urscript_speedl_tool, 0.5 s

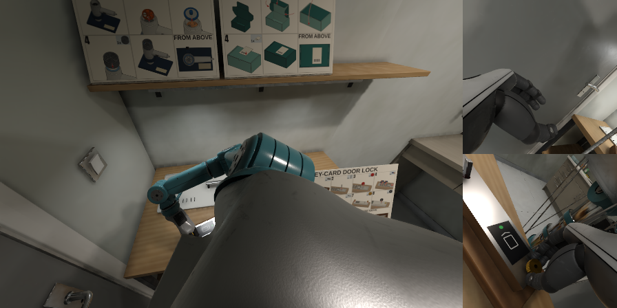R -164 644 262, 0 100 0, 70 0 -72, 22, tips 15 29 125, 24 65 126, 7 66 125. L -158 605 -320, -10 18 98, 99 1 10, 38, tips 15 -20 124, 21 -74 125, 4 -74 125. Base. Head -76 40. Camera 1555, 0 65 76, 100 0 0

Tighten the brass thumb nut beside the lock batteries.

speedl(in_tool([0.001, -0.001, 0.000, 0.00, 0.00, 2.03]), a=5) # right
rq_move(247) # right
set_thumb([0.002, 0.014, -0.004]) # right
set_index([-0.001, -0.009, -0.001]) # right
set_middle([0.000, -0.008, -0.002]) # right
speedl(in_tool([0.000, 0.000, 0.000, 0.00, 0.00, 0.00]), a=5) # left
rq_move(152) # left
set_thumb([0.000, 0.000, 0.000]) # left
set_index([0.000, 0.000, 0.000]) # left
set_middle([0.000, 0.000, 0.000]) # left
set_base([0.000, 0.000, 0.000])
set_head([0.00, 0.00])
